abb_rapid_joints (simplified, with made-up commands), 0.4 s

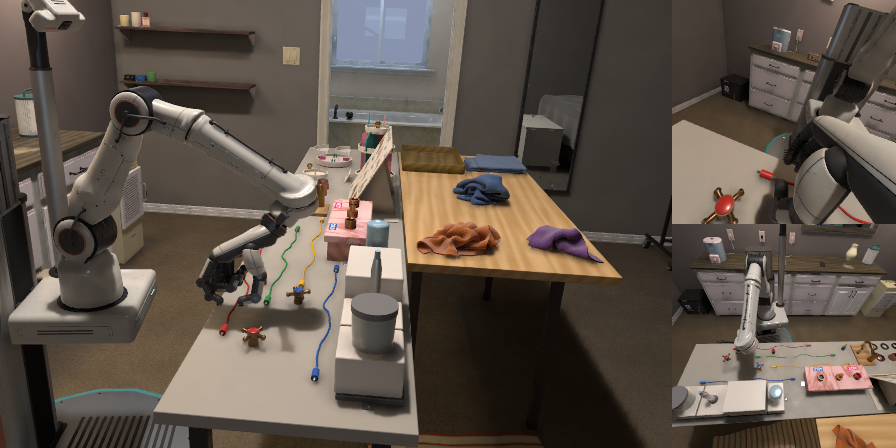R joints 15 21 98 -61 120 145, 435 -229 50, -6 -35 -93, -99 17 -1, 15, tips 24 41 154, 24 93 157, 9 61 106, -14 57 94, -30 55 85. Torso joints 350. Base. Camera 547 -1403 672, 9 94 -34, 100 -8 4
MoveAbsJ [15.1,21.4,98.0,-61.0,120.1,145.0], v10, fine, tool0;
g_MoveTo 14.6;
Set_thumb [23.9,41.2,154.3];
Set_index [24.2,92.8,156.7];
Set_middle [8.9,61.3,105.8];
Set_ring [-14.2,57.2,94.1];
Set_little [-30.4,55.5,84.8];
Set_torso [350.4];
Set_base [0.0,0.0,0.0];

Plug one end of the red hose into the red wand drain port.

MoveAbsJ [16.2,21.5,98.8,-60.6,118.6,145.4], v20, fine, tool0;
g_MoveTo 14.4;
Set_thumb [24.2,41.4,153.9];
Set_index [24.0,92.9,156.7];
Set_middle [8.8,61.4,105.9];
Set_ring [-14.3,57.3,94.2];
Set_little [-30.1,55.6,85.0];
Set_base [-0.2,0.1,0.0];
